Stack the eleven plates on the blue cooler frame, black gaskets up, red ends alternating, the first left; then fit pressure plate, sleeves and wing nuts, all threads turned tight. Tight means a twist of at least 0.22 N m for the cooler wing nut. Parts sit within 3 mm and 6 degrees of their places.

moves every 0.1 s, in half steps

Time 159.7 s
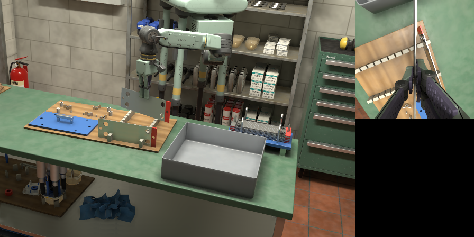C524 R479654658498600491438492422003e555609707

R603468516482570495500e623494511
R602468518481570492500e621508515
R600470517480568491500e614512520
R601468515478568491500e614502533
R601468515477566488500
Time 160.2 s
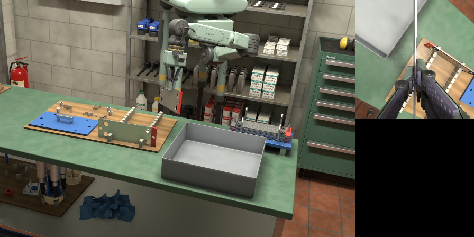C524 R505645662494596474404487475003e586609713

R597468513475564487500
R596468510473562483500
R594468507471560482500
R596470503470560480500
R597476497469560477500
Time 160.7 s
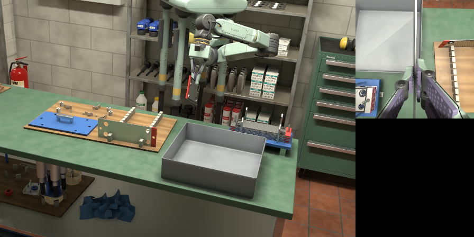C524 R528638664489589457403501526003e612611727

R598486486468558474500
R599494476465556472500
R604504471464554470500e575568564
R607512473462552469500e573578572
R610522481461550466500
